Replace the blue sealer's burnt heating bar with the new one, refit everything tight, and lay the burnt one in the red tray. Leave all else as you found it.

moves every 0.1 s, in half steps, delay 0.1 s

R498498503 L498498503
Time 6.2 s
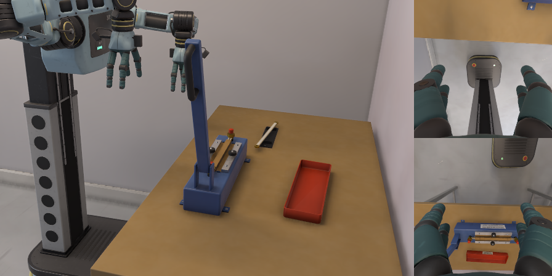C523 R443585561500600500522500598112t519434631i519566631m481566631r481434631e373541533 L481610640500600500478500402112t519566631i519434631m481434631r481566631e478570715

R498498506 L497498508500512500500e501488508
R499498509 L493494517500528500500e501478518
R499500514 L490490530500554500500e500478530
R500500520 L486486542500580500500e499480539
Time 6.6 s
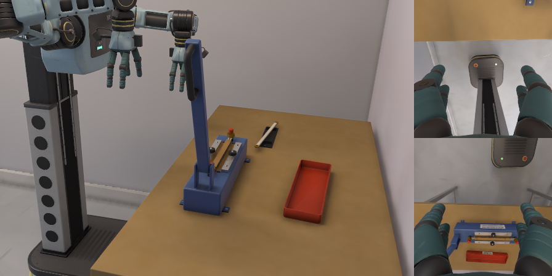C523 R444585561500600500522500598112t519434631i519566631m481566631r481434631e373540533 L480610642500600500468500405112t519566631i519434631m481434631r481566631e478569717

R501500526 L482486551500596500500e496490546
R503498527 L481484553500604500500
R503498527 L481482553500606500500
R502498524 L481484553500606500500
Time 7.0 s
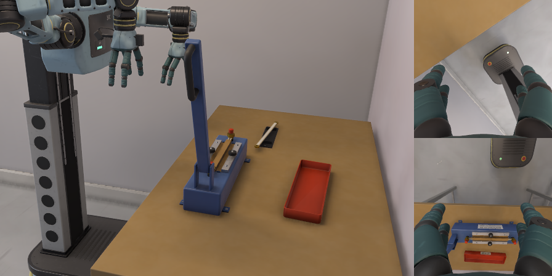C523 R444585565500600500522500598112t519434631i519566631m481566631r481434631e374537534 L478607650501600500422500438112t519566631i519434631m481434631r481566631e478566724

R502498524 L481484556500606500500
R501498526 L481484556502606501500
R503500527 L480484555502606501500e485474551
R503498527 L481484553502606501500e483472550
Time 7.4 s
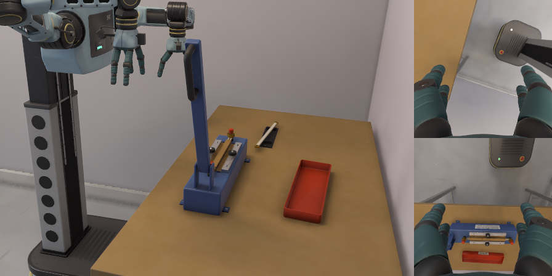C523 R445585569500600500522500598112t519434631i519566631m481566631r481434631e376533536 L474604659500600500400500498112t519566631i519434631m481434631r481566631e475565734

R502498524 L481484553502606501500
R502498524 L481484553502606501500
R502500524 L481482553500606500500
R503500527 L481484553502606501500
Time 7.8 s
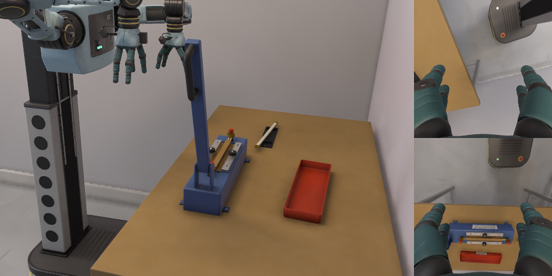C523 R446585573500600500522500598112t519434631i519566631m481566631r481434631e378529537 L471601669500600500419500559112t519566631i519434631m481434631r481566631e472562743

R501498523 L485486548502594501500
R501498518 L486488539502576501500
R499498512 L491492526500550500500
L493496512500526500500
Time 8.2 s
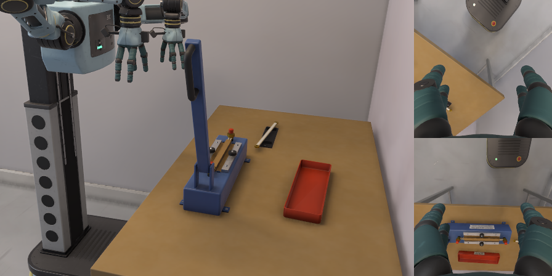C523 R446584577500600500522500598112t519434631i519566631m481566631r481434631e380525539 L469599676500600500461500592112t519566631i519434631m481434631r481566631e468562750

hold
hold
hold
hold
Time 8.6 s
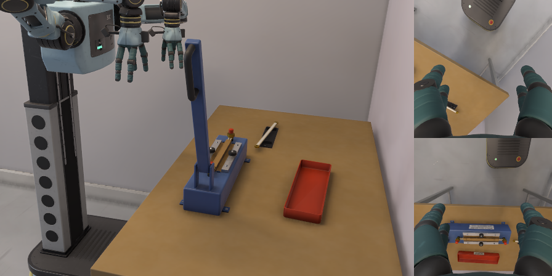C523 R446585577500600500522500598112t519434631i519566631m481566631r481434631e380525539 L468599677500600500468500595112t519566631i519434631m481434631r481566631e467562752

hold
hold
R496498502 L496498502
hold
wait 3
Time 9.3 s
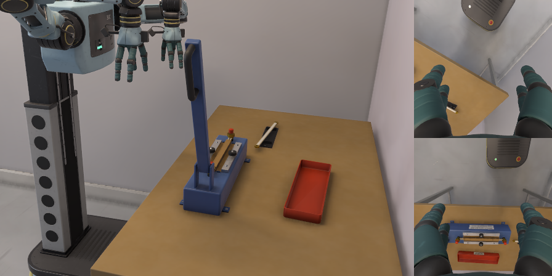C523 R446584577500600500522500598112t519434631i519566631m481566631r481434631e380525539 L468599677500600500468500595112t519566631i519434631m481434631r481566631e467562752

B502498498
B506492495
B511484489
B517475484
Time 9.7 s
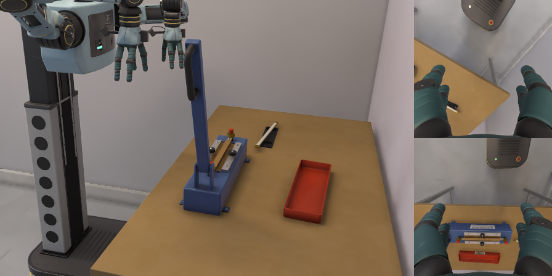C523 R446584575500600500523500597112t519434631i519566631m481566631r481434631e380525538 L469599675500600499468500595112t519566631i519434631m481434631r481566631e468562750

B523467478
B527460474
B531455470
B534450467
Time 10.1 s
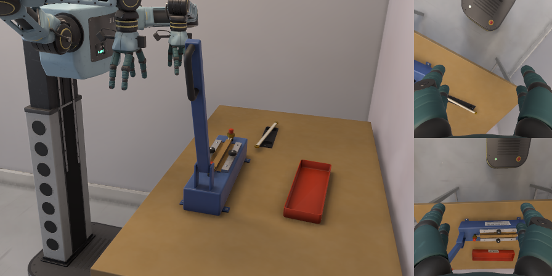C523 R447584553500600500529500596112t519434631i519566631m481566631r481434631e378525523 L477599651500600500475500597112t519566631i519434631m481434631r481566631e479562729

B536446464
B538444463
B539443462
B538443462
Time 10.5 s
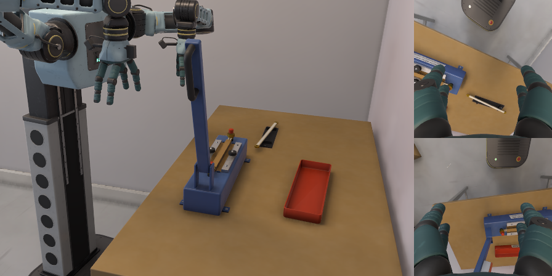C523 R445584521500600500540500592112t519434631i519566631m481566631r481434631e373525499 L485599615500600500486500599112t519566631i519434631m481434631r481566631e495562693

B537444463
B536447465
B534451467
B530456470
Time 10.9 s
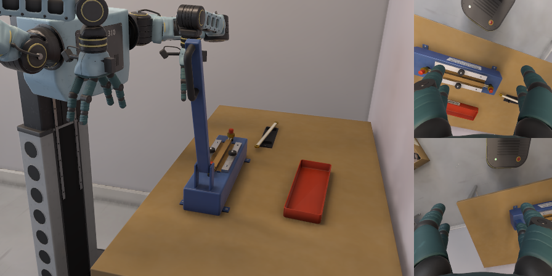C523 R439584487500600500549500587112t519434631i519566631m481566631r481434631e365525473 L489599576500600500496500600112t519566631i519434631m481434631r481566631e508562653

B526462475
B521469480
B516477484
B511485489
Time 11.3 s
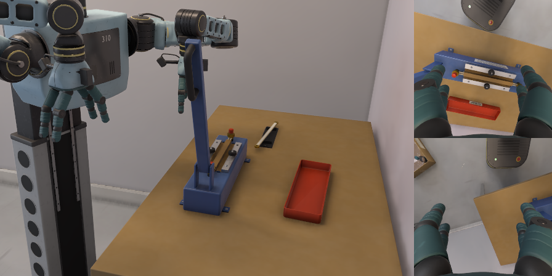C523 R433585466500600501555500583112t519434631i519566631m481566631r481434631e358525456 L490599551500600500504500600112t519566631i519434631m481434631r481566631e515562624

B505493495
hold
hold
hold
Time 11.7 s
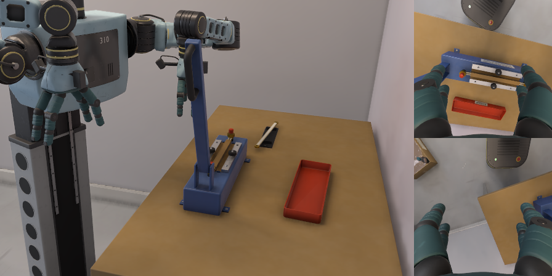C523 R432584463500600500557500582112t519434631i519566631m481566631r481434631e356525452 L490599547500600500505500600112t519566631i519434631m481434631r481566631e516562617

hold
hold
L510514507500496497500t500490500i500510500m500510500r500490500
L521530518501492496500t500488500i500512500m500512500r500488500
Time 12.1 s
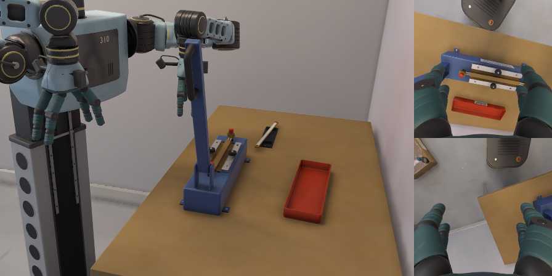C523 R432584462500600500557500582112t519434631i519566631m481566631r481434631e356525452 L490599547500600500505500600112t519566631i519434631m481434631r481566631e516562617

L536548532500486493500t500489500i500511500m500511500r500489500
L547562537500480493500t500489500i500511500m500511500r500489500
L555572540500478490500t500489500i500511500m500511500r500489500
L558576540500478490500t500489500i500511500m500511500r500489500
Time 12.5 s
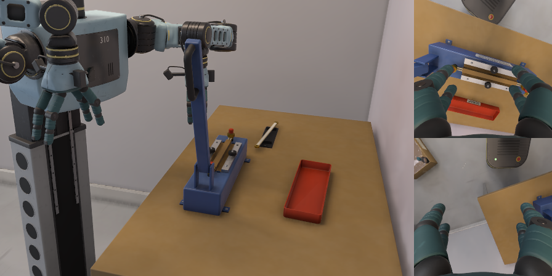C523 R432584463500600500557500583112t519434631i519566631m481566631r481434631e356525452 L497608552503600500496500600085t519550631i519449631m481449631r481551631e514565623

L556574541501478488500t500489500i500511500m500511500r500489500
L555570540501478488500t500489500i500511500m500511500r500489500
L547562534503480490500t500489500i500511500m500511500r500489500
L536548526501484491500t500488500i500511500m500511500r500489500
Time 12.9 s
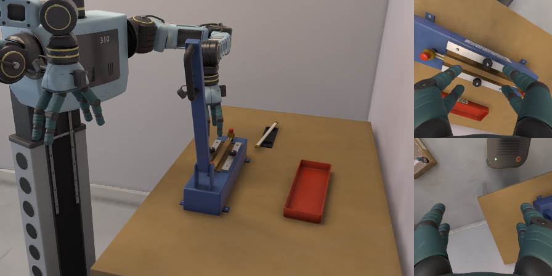C523 R432584463500600500557500582112t519434631i519566631m481566631r481434631e356525452 L507621559509600502482500598058t519536631i519462632m481462632r481538632e510568633

L521530515t500495500i500512500m500512500r500488500
L509512509t500494500i500505500m500505500r500495500
Li500506499m500506499r500494499
Lt500492498i500510497m500510497r500490497
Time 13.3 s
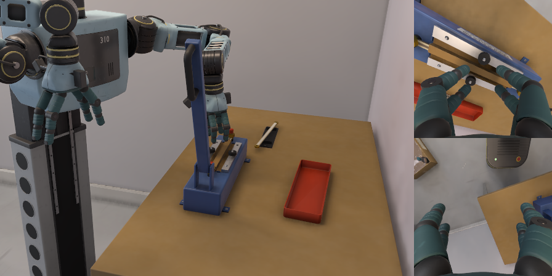C523 R432584463500600500557500582112t519434631i519566631m481566631r481434631e356525452 L511626562512599503477500597038t519527632i519472632m481472632r481528632e508569636

Lt500498499i500502499m500502499r500498499
L499502502t500501500i500500501m500500501r500500501
L499514502500498500500i500498501m500498501r500502501
L500528503
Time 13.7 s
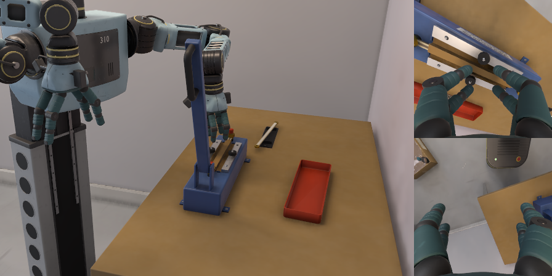C523 R432584463500600500557500582112t519434631i519566631m481566631r481434631e356525452 L511626562512599503477500597032t519524631i519476631m481476631r481524631e508569636

L500540503
L500542503
L498538503
L499528502
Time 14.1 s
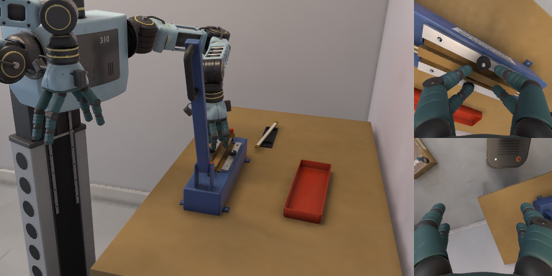C523 R432584463500600500557500582112t519434631i519566631m481566631r481434631e356525452 L511633562512599503476499597033t519524631i519476631m481476631r481524631e508571636

L499516502
hold
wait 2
L497502500t500495500i500505500m500505500r500495500
hold
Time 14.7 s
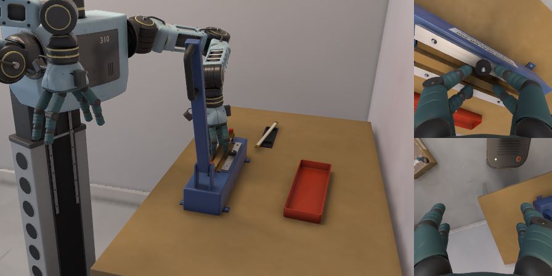C523 R432584463500600500557500582112t519434631i519566631m481566631r481434631e356525452 L511636562512599503476500597033t519524631i519476631m481476631r481524631e507572636

L499502502t500495500i500505500m500505500r500495500
Lt500495500i500505500m500505500r500495500
L499500502t500497499i500504499m500504499r500496499
L499500502500490500500t500488495i500518493m500518493r500482493
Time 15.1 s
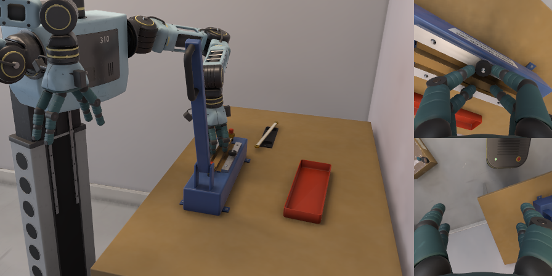C523 R432584463500600500557500582112t519434631i519566631m481566631r481434631e356525452 L511636562512599503476500597023t519519631i519480631m481480631r481520631e507572636

L495500506500450500500t500479490i500532483m500530484r500470484
L492500511498404499500t500477489i500534480m500530482r500470482
L487498515498372499500i500533482m500520488r500480488
L484498515500358500500t500479491i500530484m500517490r500483490e504502495
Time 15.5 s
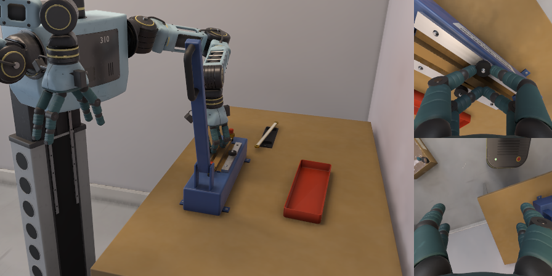C523 R432584463500600500557500583112t519434631i519566631m481566631r481434631e356525452 L510637563511599506453500588017t519517630i519483630m481495626r481505626e508573636

L480498510500356500500t500481492i500529486m500516492r500484492e504502491
L480498507500354500500i500527486m500514492r500486492
L479498502500354500500t500482493i500526487m500513493r500487493
L478498499500354500500t500483494i500525489m500512494r500488494
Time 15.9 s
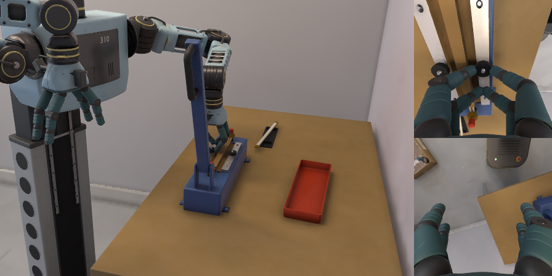C523 R432584463500600500557500583112t519434631i519566631m481566631r481434631e356525452 L507637565503599512402500521017t518517630i519483630m481495627r481505627e508574635

L480498493500356500500t500484494i500524489m500511494r500489494
L481498489500356500500t500485494i500523490m500510495r500490495
L485498487498356499500t500486495i500521491m500508496r500492496
L487498483498354499500t501487496i500520492m500507497r500493497
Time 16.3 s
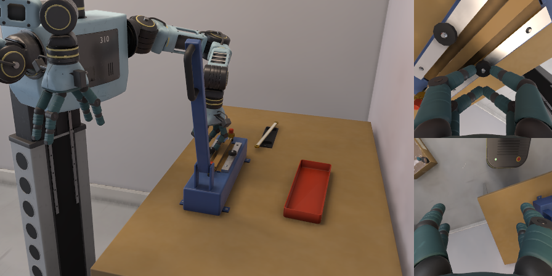C523 R432584463500600500557500582112t519434631i519566631m481566631r481434631e356525452 L504636565492599510421500438018t518517630i519483631m481494627r481506627e507575635

L491498481500354500500t501488496i500519492m500506497r500494497e496496509
L497498480500354500500i500518493m500505498r500495498
L503498480500356500500t500490496i500517493m500504498r500496498
L506498482498356499500t500491497i500515494m500503499r500497499
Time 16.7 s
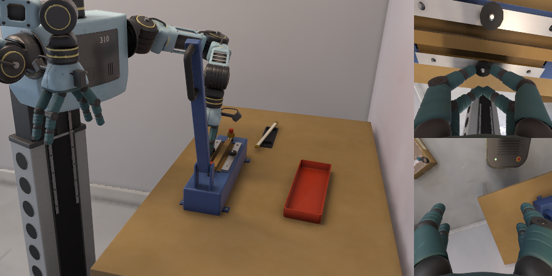C523 R432584463500600500557500582112t519434631i519566631m481566631r481434631e356525452 L502636561488599501498501400018t519517631i519483631m481494627r481506627e506575637

L510498483498356499500i500514495m500502499r500498499
L512498487498354499500t500492497
L517498490500356500500m500502499r500498499
L519498494499356502500i500514495
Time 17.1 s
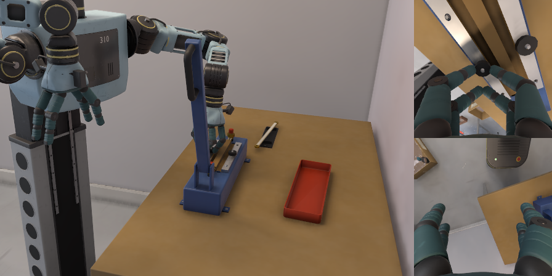C523 R432584463500600500557500582112t519434631i519566631m481566631r481434631e356525452 L503636557492599491575500434019t519517631i519482631m481493627r481507627e505575639

L518498499500356500500m500501499r500499499e500498500
L519498501500354500500m500502499r500498499
L518498506500354500500i500515495
L516500512498356499500t500491497i500516494m500504499r500496499
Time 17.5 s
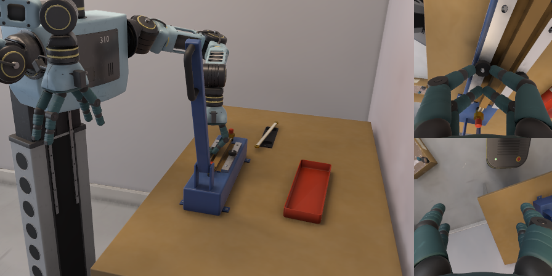C523 R432584463500600500557500582112t519434631i519566631m481566631r481434631e356525452 L507636556502599488599500516019t518517631i519482631m481493627r481507627e505575639

L514498515500356500500i500517493m500504498r500496498
L511498515500364500500
L506498512500404500500i500516494
L502498507500450500500
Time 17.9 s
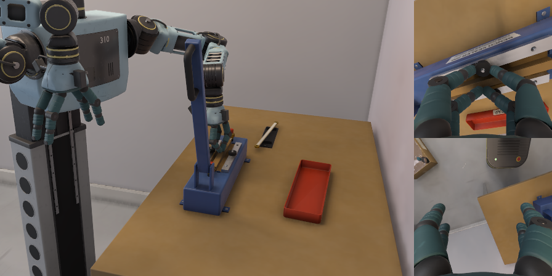C523 R432584463500600500557500582112t519434631i519566631m481566631r481434631e356525452 L510636559510599494551500586018t518517631i519483631m481494627r481506627e505577639

hold
hold
hold
L497496500t500493498i500512496m500503499r500497499
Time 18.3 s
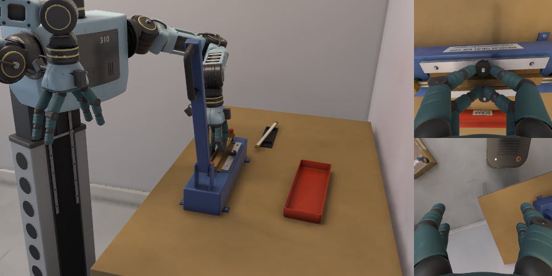C523 R432584463500600500557500583112t519434631i519566631m481566631r481434631e356525452 L511636560511599496532500595018t518517631i519483631m481494627r481506627e505577638

L497494500500508500500t500498500i500504499m500501500r500499500
L494494495500546500500t500501500i500499500m500499500r500501500
L490494490500590500500t500503500i500497500m500497500r500503500
L487496488498624499500t500505499i500495499m500495500r500505500
L484498488498636499500t500506500i500494500m500489502r500511502e500484507
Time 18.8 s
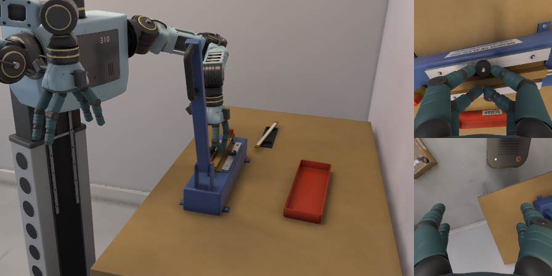C523 R432584463500600500557500582112t519434631i519566631m481566631r481434631e356525452 L510636559510599494553500585023t518520631i519481631m481492628r481508627e505577638

L481500491500638500500t500503500i500497500m500488503r500512503
L481498496500638500500m500490503r500510503
L480498500500638500500m500493502r500507502
L480498503500638500500
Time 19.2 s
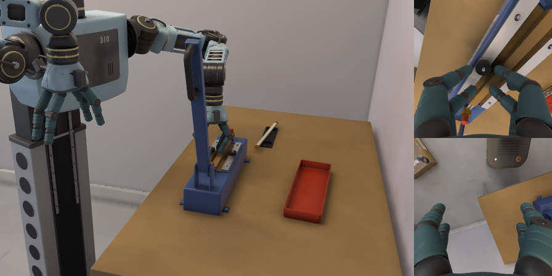C523 R432584463500600500557500582112t519434631i519566631m481566631r481434631e356525452 L507636557502599488598500518031t518524631i519476631m481481630r481519630e505575639

L480500507498638499500
L482500511498638499500m500498500r500502500
L484500515500638500500
L488500516500638500500
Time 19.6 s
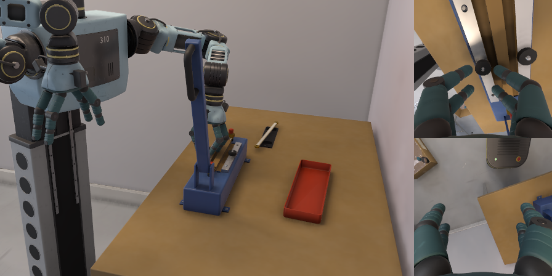C523 R432584463500600500557500582112t519434631i519566631m481566631r481434631e356525452 L504635557493599490579500439031t518524631i519476631m481477631r481523631e505575639

L491500519500638500500
L493500520500638500500e508496489
L499498522500638500500
L503498520500638500500
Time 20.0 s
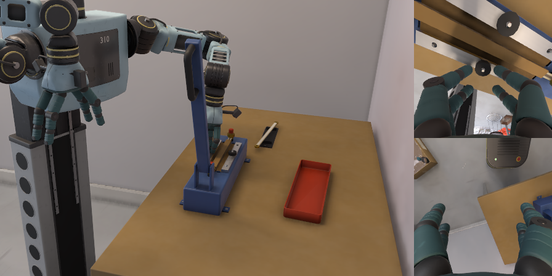C523 R432584463500600500557500582112t519434631i519566631m481566631r481434631e356525452 L502636561488599499508500400031t518524631i519476631m481476631r481524631e506575637

L507498518500638500500
L510500517500638500500
L515500513500638500500
L517500510500638500500
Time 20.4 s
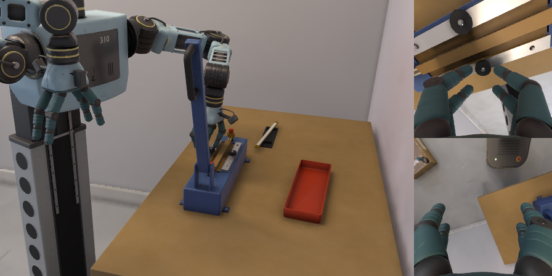C523 R432584463500600500557500582112t519434631i519566631m481566631r481434631e356525452 L503635564491599509431500428031t518524631i519476631m481476631r481524631e507575636

L518498506498638499500
L518498503498638499500
L517498500501638498500e503490500
L516500495501640498500e503488500
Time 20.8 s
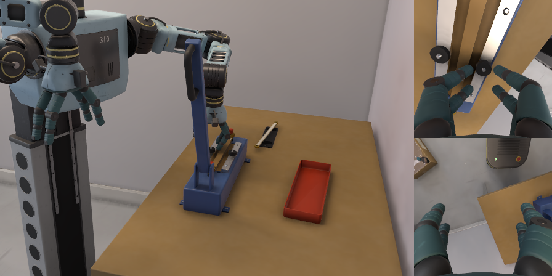C523 R432584463500600500557500582112t519434631i519566631m481566631r481434631e356525452 L507635565500599512400500503030t518524631i519477631m481476631r481524631e508574635

L514500491500638500500i500499500
L512502487500638500500
L511502485500638500500
L506504485500632500500
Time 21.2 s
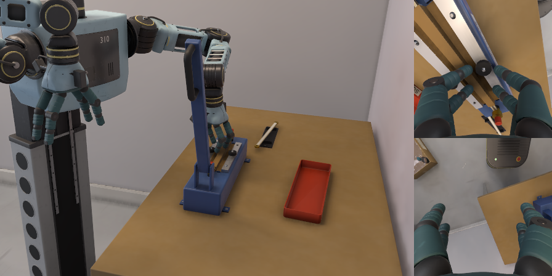C523 R432584463500600500557500582112t519434631i519566631m481566631r481434631e356525452 L510636564509599508436500577031t518524631i519476631m481476631r481524631e508572636

L503504490500592500500
hold
hold
L498498499500502500500
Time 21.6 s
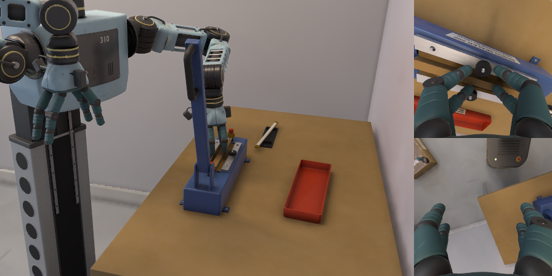C523 R432584463500600500557500582112t519434631i519566631m481566631r481434631e356525452 L511636561512599501491500600031t518524631i519476631m481476631r481524631e507572637

hold
hold
L499500502t500495500i500505500m500505500r500495500
hold
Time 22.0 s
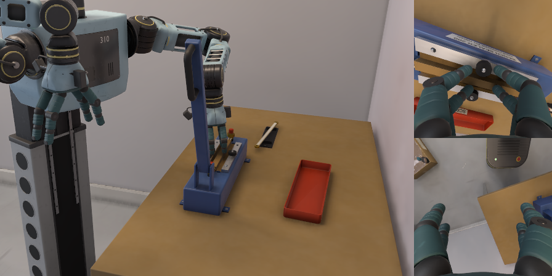C523 R432584463500600500557500582112t519434631i519566631m481566631r481434631e356525452 L511636561512599501492500600031t518524631i519476631m481476631r481524631e507572636

Lt500495500
Lt500501500i500505500m500505500r500496500
L499500502t500497499i500504499m500504499r500496499
L499500502498492499500t500485494i500521491m500521491r500479491
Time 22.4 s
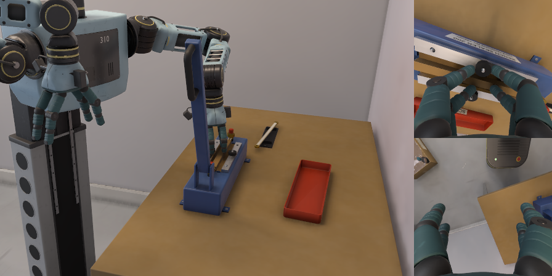C523 R432584463500600500557500583112t519434631i519566631m481566631r481434631e356525452 L511636561512599501492500600023t518520631i519481631m481481631r481519631e507572637

L497500508500454500500t500474487i500536478m500534479r500465479
L494498515500410500500t500472485i500540473m500535476r500465476
L490498517500376500500t500475487i500537476m500523484r500477484
L487498518500364500500t500475488i500536478m500523485r500477485
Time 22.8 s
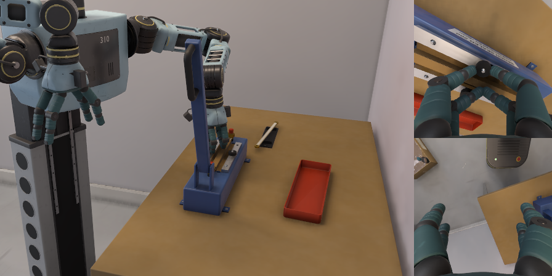C523 R432584463500600500557500582112t519434631i519566631m481566631r481434631e356525452 L511637562511599504469500595017t518517629i519484630m481495625r481505626e507573636

L483496513500362500500t500476489i500535479m500522486r500478486
L482496511500362500500m500521487r500479487e504500491
L481498506500362500500t501477489i500534480m500520487r500480487
L480498503500360500500t501478490i500533481m500519488r500481488
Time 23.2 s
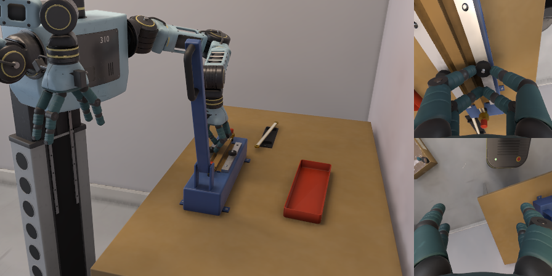C523 R432584463500600500557500583112t519434631i519566631m481566631r481434631e356525452 L508637565505599511409500541017t518517630i519484630m481495626r481505626e508574635

L480498497500360500500t500479491i500532483m500518489r500482489
L480498493500360500500i500531483
L483498490500360500500i500530484m500517490r500483490
L485498487500360500500t500480491
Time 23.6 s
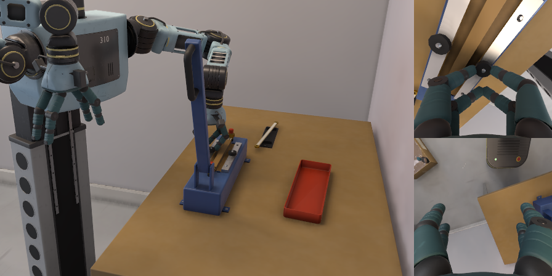C523 R432584463500600500557500583112t519434631i519566631m481566631r481434631e356525452 L505637565495599511409500459017t518517630i519484630m481495626r481505626e508575635

L489498485500360500500t501480492m500516491r500484491
L492498484498360499500
L496498482498362499500t501481492i500529485
L500498480498362499500e495496511
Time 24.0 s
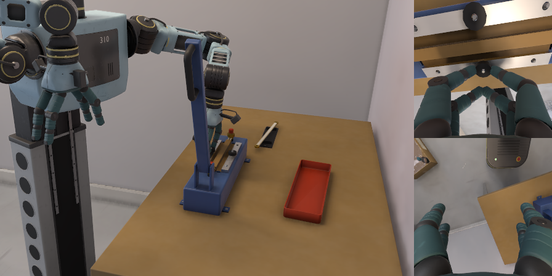C523 R432584463500600500557500582112t519434631i519566631m481566631r481434631e356525452 L502636562488599504470501405017t518517630i519484630m481495626r481505626e507575636

L506498482500360500500t500481492i500528486m500515492r500485492e497492508
L510498483500360500500i500527486m500514492r500486492
L513498485498360499500t500482493i500527487
L515498489498362499500t500483493m500513493r500487493
